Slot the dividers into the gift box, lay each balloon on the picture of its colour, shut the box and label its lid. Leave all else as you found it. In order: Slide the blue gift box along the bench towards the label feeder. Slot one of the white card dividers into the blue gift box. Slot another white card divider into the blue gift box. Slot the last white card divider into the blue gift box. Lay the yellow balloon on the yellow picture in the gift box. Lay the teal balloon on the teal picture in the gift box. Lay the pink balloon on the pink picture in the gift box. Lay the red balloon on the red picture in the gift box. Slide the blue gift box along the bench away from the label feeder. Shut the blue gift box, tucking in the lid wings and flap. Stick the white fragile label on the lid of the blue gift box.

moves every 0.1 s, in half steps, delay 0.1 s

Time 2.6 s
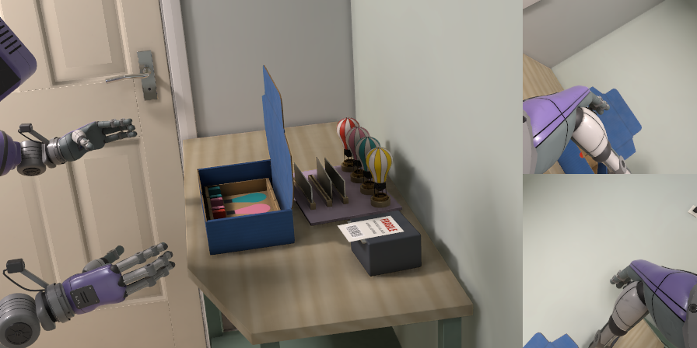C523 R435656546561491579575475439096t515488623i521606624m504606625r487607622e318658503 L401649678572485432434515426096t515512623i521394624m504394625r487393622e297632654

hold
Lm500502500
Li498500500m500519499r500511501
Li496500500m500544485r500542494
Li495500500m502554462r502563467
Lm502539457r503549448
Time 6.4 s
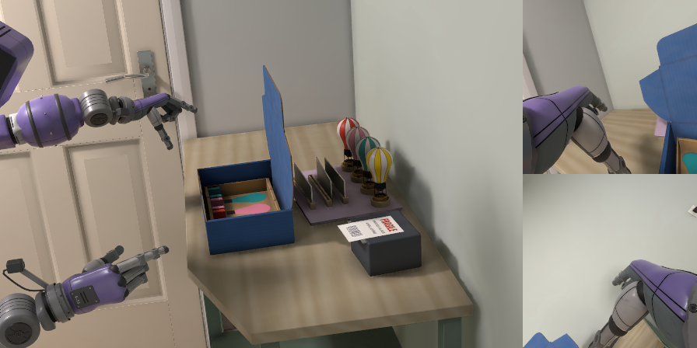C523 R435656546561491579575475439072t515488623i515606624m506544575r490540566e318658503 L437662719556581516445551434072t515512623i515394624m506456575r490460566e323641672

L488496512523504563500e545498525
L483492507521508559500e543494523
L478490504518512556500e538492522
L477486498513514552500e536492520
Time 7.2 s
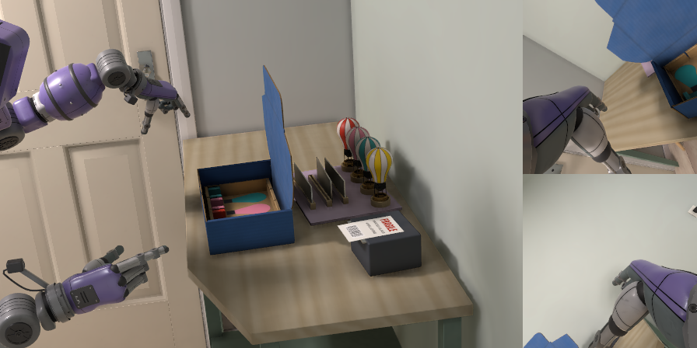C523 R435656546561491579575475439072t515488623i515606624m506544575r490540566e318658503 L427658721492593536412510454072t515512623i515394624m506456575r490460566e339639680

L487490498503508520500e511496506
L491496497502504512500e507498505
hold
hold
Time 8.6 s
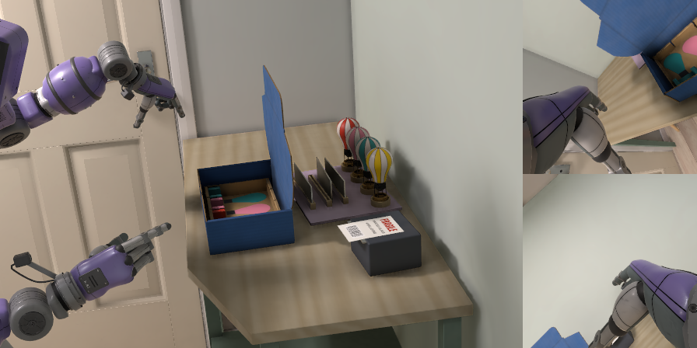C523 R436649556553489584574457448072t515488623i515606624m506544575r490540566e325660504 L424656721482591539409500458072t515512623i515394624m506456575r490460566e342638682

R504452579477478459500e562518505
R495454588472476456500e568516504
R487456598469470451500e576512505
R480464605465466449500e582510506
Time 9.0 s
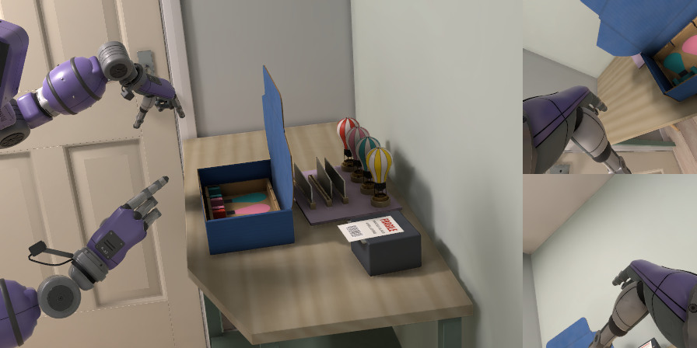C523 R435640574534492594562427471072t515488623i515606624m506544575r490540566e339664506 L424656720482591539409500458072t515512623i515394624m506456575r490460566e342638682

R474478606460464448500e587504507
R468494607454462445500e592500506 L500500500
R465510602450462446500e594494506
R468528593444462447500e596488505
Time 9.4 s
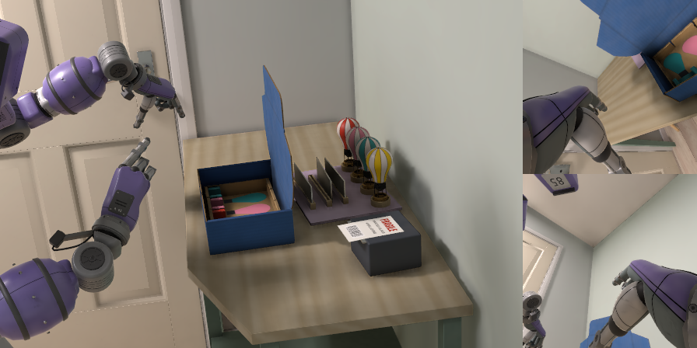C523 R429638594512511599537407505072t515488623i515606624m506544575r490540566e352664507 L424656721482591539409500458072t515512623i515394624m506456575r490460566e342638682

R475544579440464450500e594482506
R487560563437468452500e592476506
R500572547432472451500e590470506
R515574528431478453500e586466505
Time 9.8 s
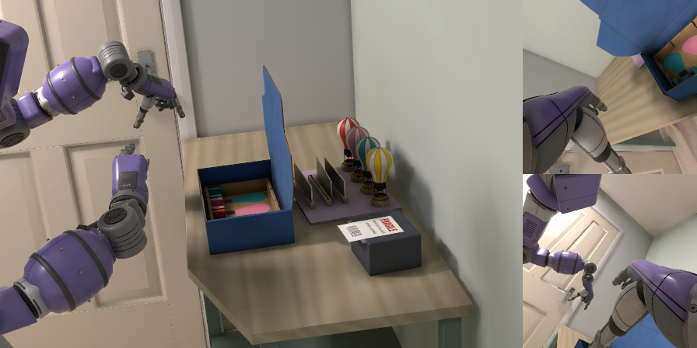C523 R425652610500555584493417555072t515488623i515606624m506544575r490540566e376660509 L424656721482591539409500458072t515512623i515394624m506456575r490460566e342638682

R530570509433484457500e578464504
R544566494436490459500e572462506
R554556484438494462500e566460507
R559544475445500465500e556462506
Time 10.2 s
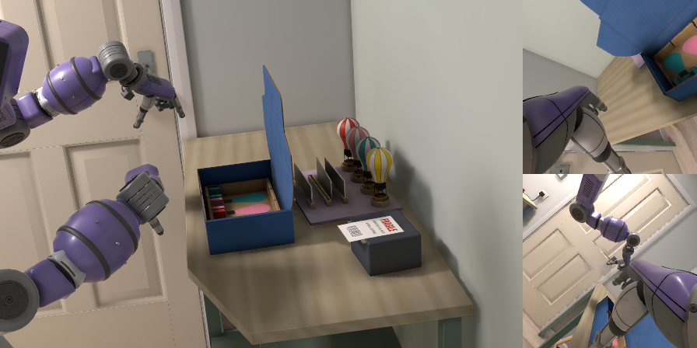C523 R432666609513582555469450581072t515488623i515606624m506544575r490540566e387654510 L424656721482591539409500458072t515512623i515394624m506456575r490460566e342638682

R560532471452504468500e547466504
R560522469458504471500e541468505
R550512473466504478500
R539506479474504482500
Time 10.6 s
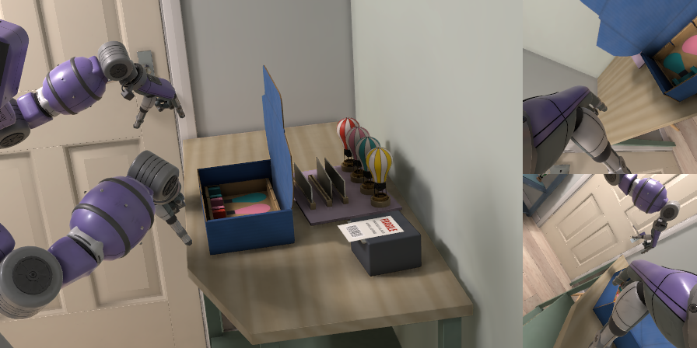C523 R445672602532591526464487592072t515488623i515606624m506544575r490540566e398647511 L424656721482591539409500458072t515512623i515394624m506456575r490460566e342638682

R528504485483504487500
R515502491491502494500
hold
hold
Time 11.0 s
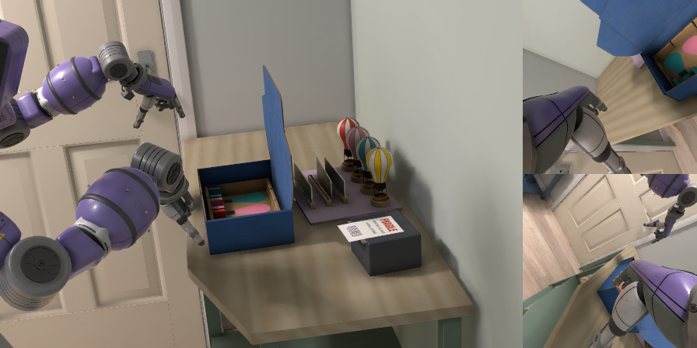C523 R450673599539591515465500594072t515488623i515606624m506544575r490540566e401644512 L424656721482591539409500458072t515512623i515394624m506456575r490460566e342638682

R500498500
B500502499
B501505498
B503510495
B504515493
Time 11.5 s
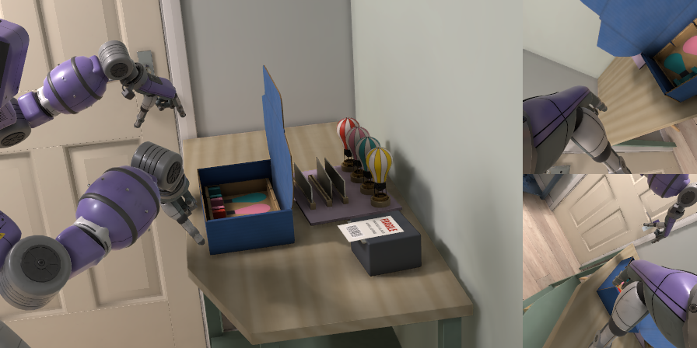C523 R451673599539591515465500594072t515488623i515606624m506544575r490540566e402644512 L425656721482591539409500458072t515512623i515394624m506456575r490460566e342638683

B505519490
B506523488
B507527486
B508531485
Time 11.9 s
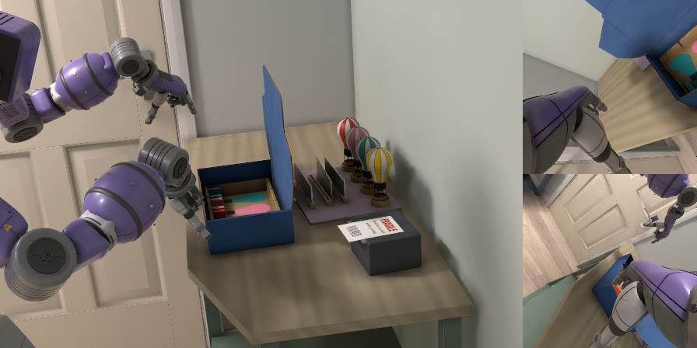C523 R454673604540591514468500595072t515488623i515606624m506544575r490540566e402644518 L432656727484591539408500461072t515512623i515394624m506456575r490460566e347638690

B509534484
B510536482
B511537481
B511538481
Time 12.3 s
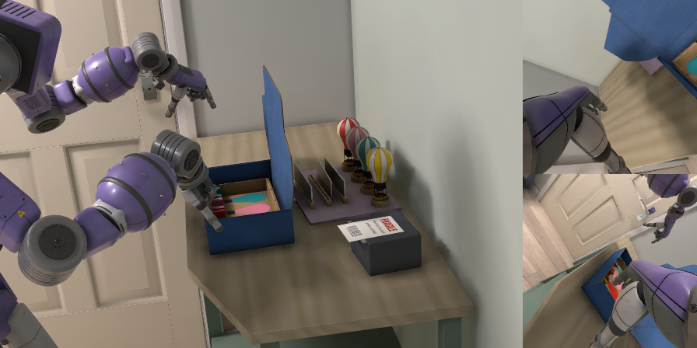C523 R460673613540591512473500596072t515488623i515606624m506544575r490540566e404644529 L444656737485591540406500465072t515512623i515394624m506456575r490460566e358638703

B510539481
B510539481
B510538481
B510537481
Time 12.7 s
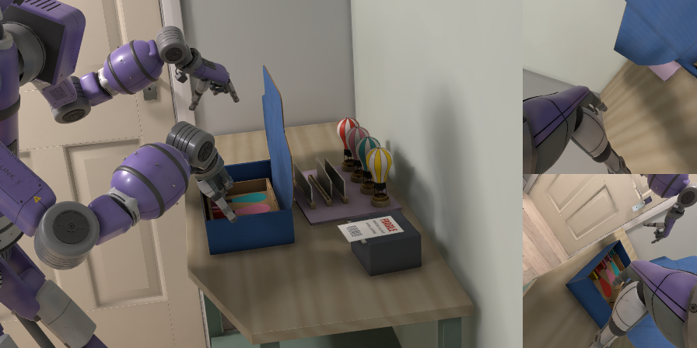C523 R468673622541591509478500598072t515488623i515606624m506544575r490540566e407644541 L459656746488591541404500471072t515512623i515394624m506456575r490460566e370638717

B510535483
B509532484
R500500500 B508529485
B507525487
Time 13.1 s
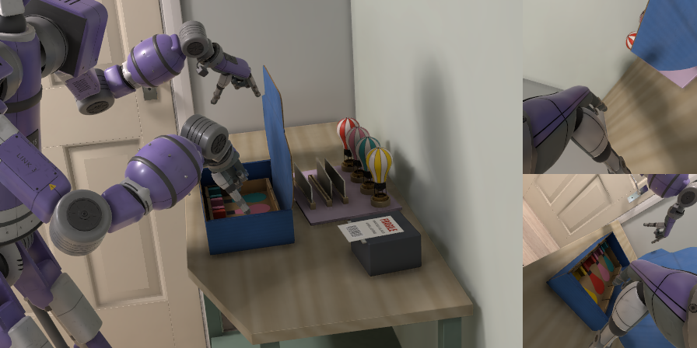C523 R475673630541591507483500599072t515488623i515606624m506544575r490540566e411644552 L472656754490591541403500475072t515512623i515394624m506456575r490460566e383638730

B506522490
B504518491
B503513493
B502508496
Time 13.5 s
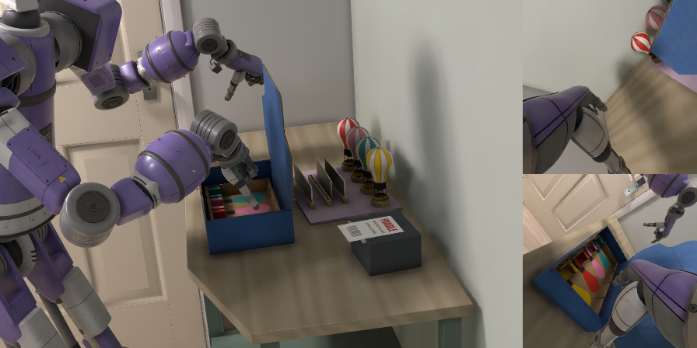C523 R480673634541591506486500599072t515488623i515606624m506544575r490540566e413644559 L481656759491591541402500478072t515512623i515394624m506456575r490460566e391638738

hold
hold
hold
hold
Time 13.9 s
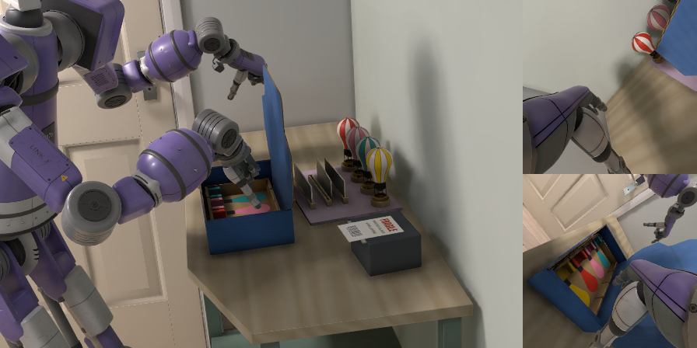C523 R480673635542591506487500599072t515488623i515606624m506544575r490540566e413644560 L481656759491591542402500479072t515512623i515394624m506456575r490460566e393638740

hold
hold
R500506500t500505501i500495501
R502516500t500511502i500489502
R502530500t500512501i500488501
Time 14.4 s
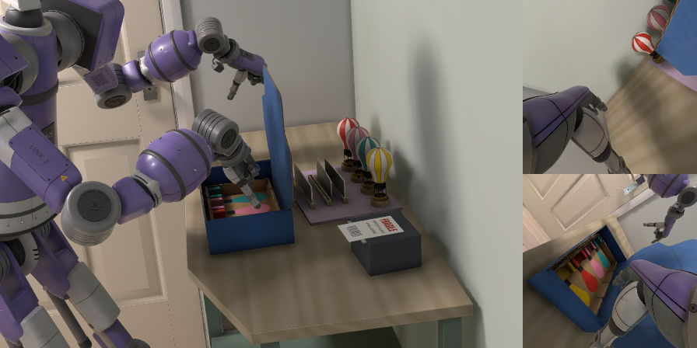C523 R480673635542591506487500599070t515489623i515604624m506544575r490540566e413644560 L482656759491591542402500479072t515512623i515394624m506456575r490460566e393638740

R504540499t500512500i500487500
R502546500t500510500i500489500
R502546500t500511500i500488500
R500540500t500512500i500488500
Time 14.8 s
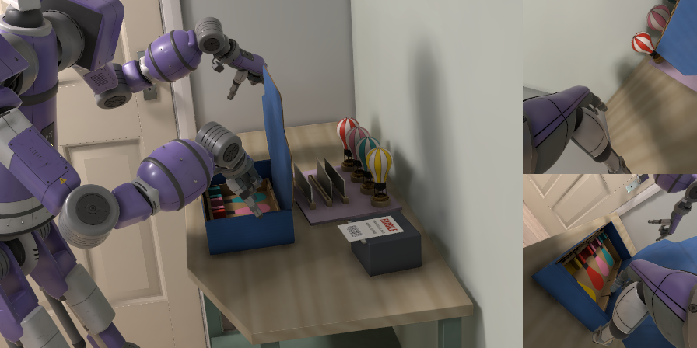C523 R481681635541591506487500599046t515505625i515587625m506544575r490540566e412646562 L482656759491591542402500479072t515512623i515394624m506456575r490460566e393638740

R500536500t500510500i500488500
R500524500t500509500i500493500
R500514500t500509500i500495500
R500508500t500500499i500496499
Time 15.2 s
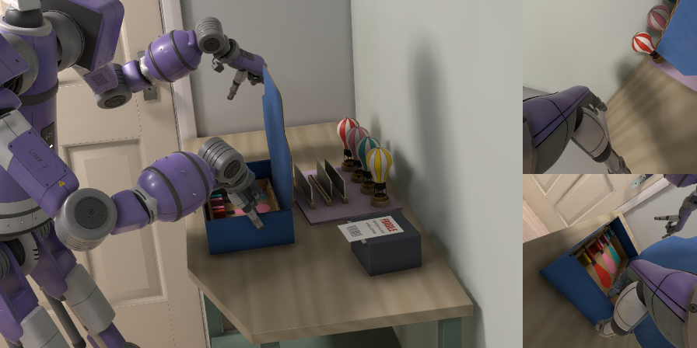C523 R481688635541591506487500599026t515518625i516573626m506544574r490540566e410647563 L482656759491591542402500479072t515512623i515394624m506456575r490460566e393638740

Rt501510498i501485497m500500498r500500498
Rt500503500i500499500m500499500r500499500
Rt500509499i500495499m500500499r500500499
Rt499498501i499502502m500500501r500500501
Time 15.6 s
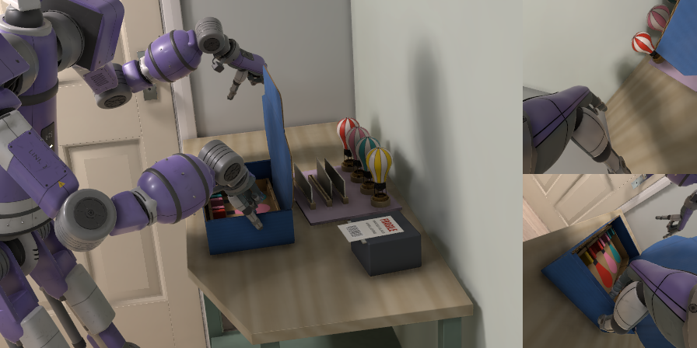C523 R481689635542591506487500599013t516526624i516565624m506543574r490540565e410648563 L482656759491591542402500479072t515512623i515394624m506456575r490460566e393638740

Rt499502501i499499501
Rt500502501i500498501
Rt500505500i500494500
Rt500506500i500494500
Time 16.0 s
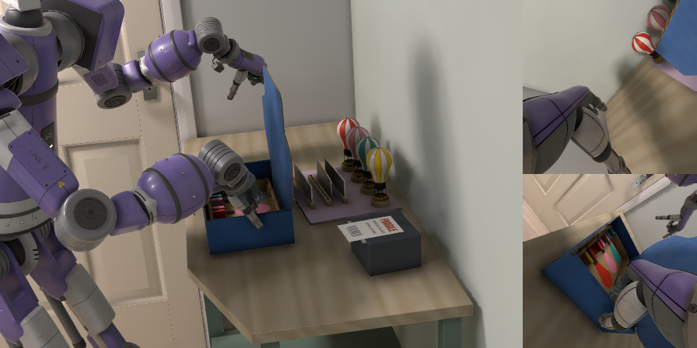C523 R481689635542591506487500599011t515528625i515564626m506543574r490540566e410648563 L482656759491591542402500479072t515512623i515394624m506456575r490460566e393638740

Rt500506500i501494500
Rt500505500i501494500
Rt500506500i501494500
Rt500502499
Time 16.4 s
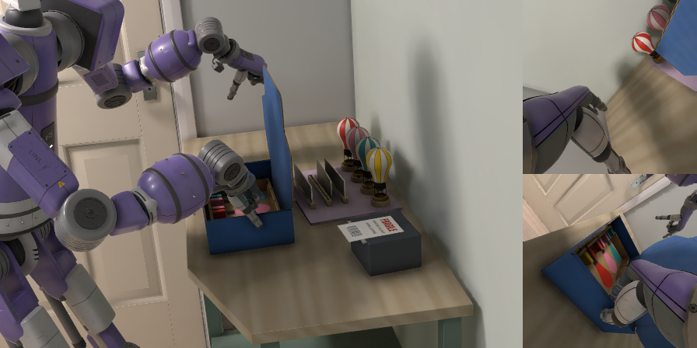C523 R481689635542591506487500599001t515534625i516557626m506543574r490540566e410648563 L482656759491591542402500479072t515512623i515394624m506456575r490460566e393638740

Rt501508497i501492497m500500499r500500499
Rt501515495i502486494m500500497r500500497
Rt502519493i503483492
Rm500500497r500500497
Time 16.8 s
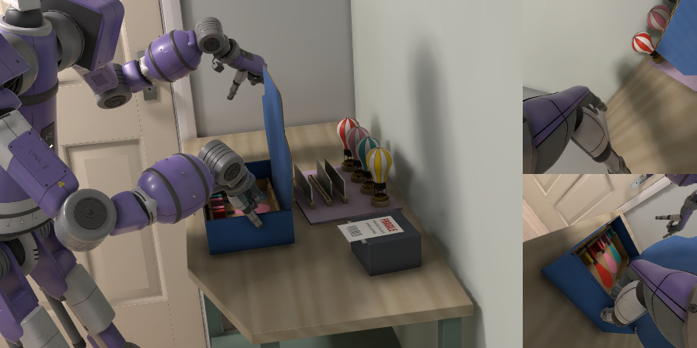C523 R481689635542591506487500599000t515535624i516555626m506543573r490540565e410648563 L482656759491591542402500479072t515512623i515394624m506456575r490460566e393638740

Ri503483493m500500497r500500497
R500498500m500500497
R501498496m500500497r500500497
R502498489
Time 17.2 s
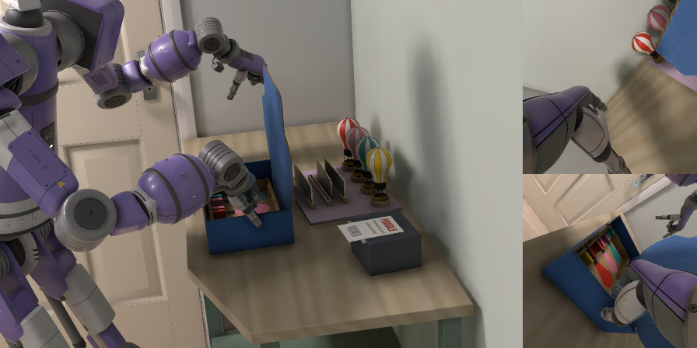C523 R481689635542591506487500599000t515536624i516555626m506544569r490540561e410648563 L482656759491591542402500479072t515512623i515394624m506456575r490460566e393638740

R504500475i503482493m500500497r500501497
R505500460
R508500444m500500497r500501498
R512500429
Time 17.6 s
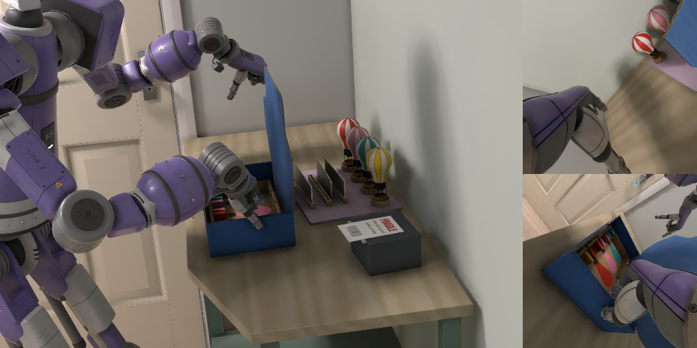C523 R482689630542591506487500599000t515536624i516555626m506544566r490541557e409647560 L482656759491591541402500479072t515512623i515394624m506456575r490460566e393638740

R512500417
R513500410t501517494m500501498r500502499
R515498410
R514498408
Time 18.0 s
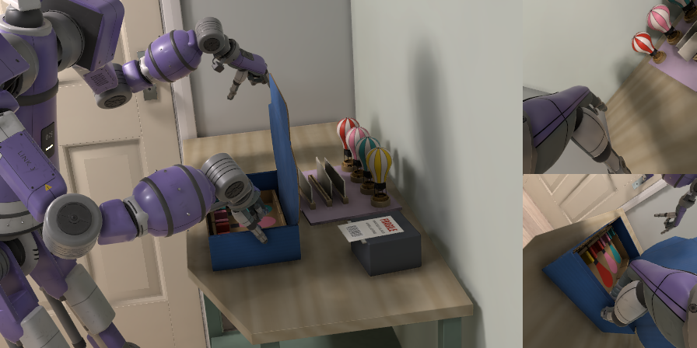C523 R484689611542591506487500599000t515536624i516555626m506545563r490543556e406644550 L482656759491591541402500479072t515512623i515394624m506456575r490460566e393638740

R514500408
R513502410
R513500410
R514498408
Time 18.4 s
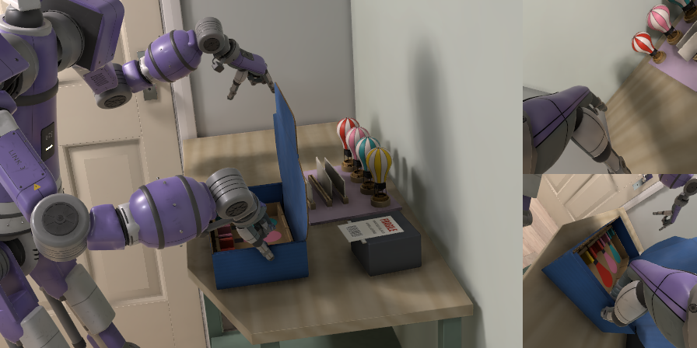C523 R487689595542591506487499599000t515536624i516555626m506545563r490543556e404642545 L482656759491591541402500479072t515512623i515394624m506456575r490460566e393638740

R514500408
R515500410
R512500417
R511498423
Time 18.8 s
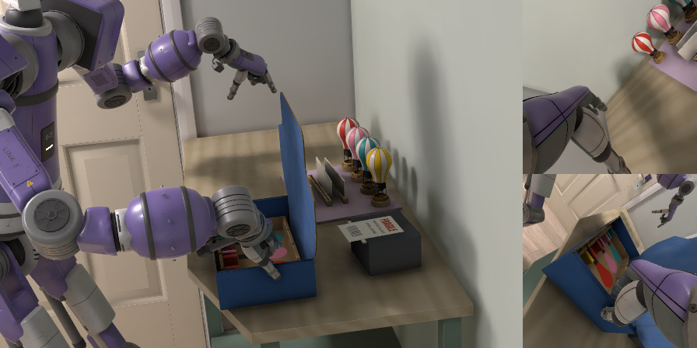C523 R490689574542591506487499599000t515536624i516555626m506545563r490543556e405637540 L482656759491591541402500479072t515512623i515394624m506456575r490460566e393638740

R509500437
R508500452
R505500469
R503500481
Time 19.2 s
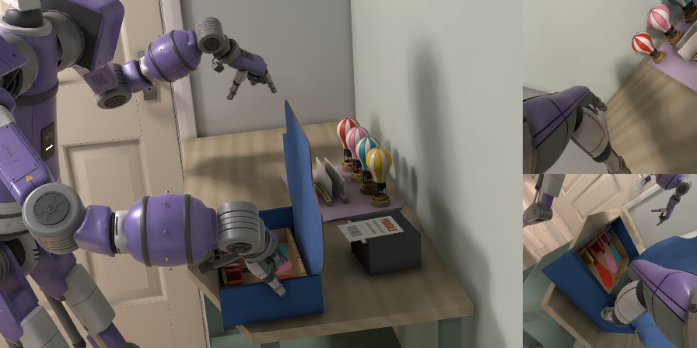C523 R491689563542591506487499599000t515536624i516555626m506545563r490543556e406634539 L482656759491591542402500479072t515512623i515394624m506456575r490460566e393638740

hold
hold
R500500500
hold
Rt501513496i503486495 L502500498t500497501i500502501
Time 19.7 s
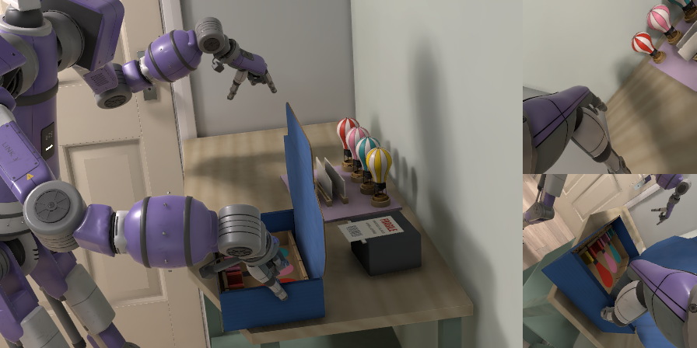C523 R492689560542591506487500599000t515536624i516555626m506545563r490543556e407634538 L482656759491591542402500479072t515512623i515394624m506456575r490460566e393638740

Rt500504499i501495499 L506506489t500492502i500508502
R500498500t500499500i499500500 L512512476t500489501i500512501
R500496500t500499500i499501500 L522522451498500498500t500488500i500511500
R500492500t500499499i500502499 L532532429t500490500i500507499
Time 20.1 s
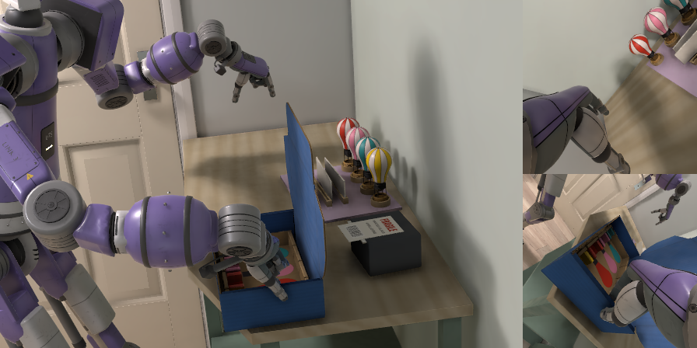C523 R491689560542591506487500599001t515534625i516556626m506545563r490543556e407633538 L483658756491591541402500479056t515502625i515406626m506456575r490460566e394638739

R500480500t500498499i500502499 L541540409498500498500t500489500i500508500
R500466498t500495499i499507499m500500502r500499502 L545542399498500498500t500488500i500512500
R500448498t500489500i499512500r500499505 L546542394t500489500i500511500
R497436494t500492501m500499507r500499505 L544540393498500498500t500490500i500510500
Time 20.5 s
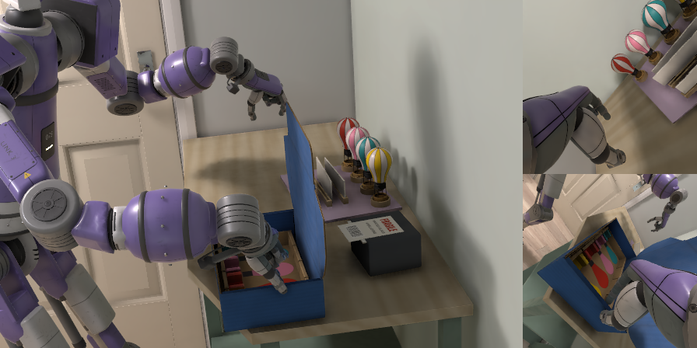C523 R491683560542591506487500599008t515530624i516561625m506545564r490543557e406632537 L492666736492591540402501479036t515488625i515419626m506456575r490460566e402642735

R489426484m500499504r500499505 L544536393t500491500i500512500
R481420471m500498505r500499505 L543536387500502500500t500491500i500512500
R470424455m500498504r500499504 L543534389t500490500i500513500
R461428440r500499503 L542532391500502502500t500489500i500506500
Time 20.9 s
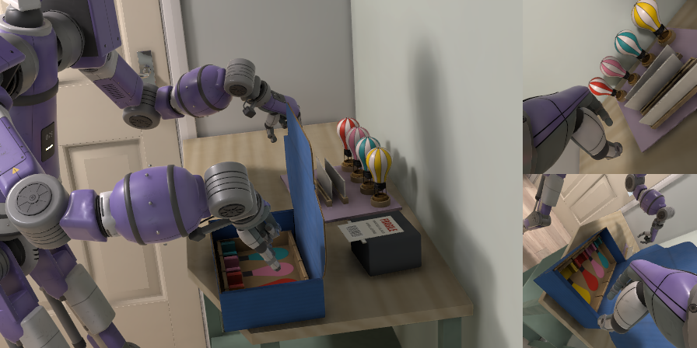C523 R489668556542591505487500599017t515524625i515570626m506543570r490541564e404628531 L501674714492591540402501479017t515477625i515433626m506456574r490460566e414648724

R455428431m500500502 L537534400500502502500t500498499i500504499
R455432431m500501502 L528532418502500502500t501489497i502513496m500500498r500500498
R453430431 L519530444t500497500i500501500m500500499r500500499
R453432431 L511524470t500494499i500504499
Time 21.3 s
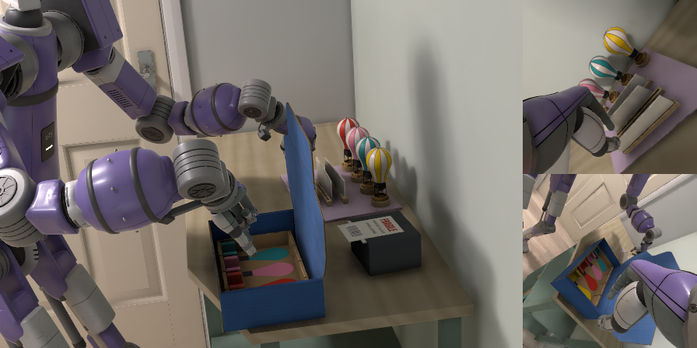C523 R479653542542591506487500599017t515524625i515570626m506542573r490540566e396621523 L508681694491591541402500479001t516466623i517445624m506456573r490460565e425653709

R458436436m500501501 L504516487t500489497i501509497m500500497r500500497
R464446445 L501508496500502500500t499502501i499496501m500500501r500500501
R475460460
R483476475 Lm500500502
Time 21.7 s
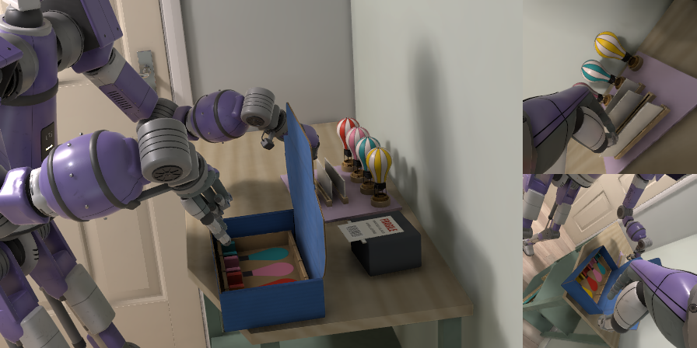C523 R471640530542591506487500599018t515524625i515570626m506543574r490540566e389614517 L508683692491591542402500480000t515463623i516444624m506456573r490460565e426654705

R492488487
Li500499500
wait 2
L500504500
L500510500
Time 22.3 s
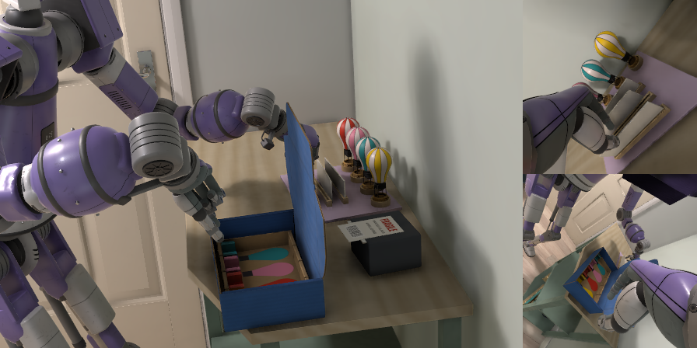C523 R469638527542591506487500599018t515524625i515570626m506543574r490540566e388612516 L508683692491591542402500480005t515467625i516440625m506456574r490460566e426654706

L500518500
L500524500
L500526500
L500526500
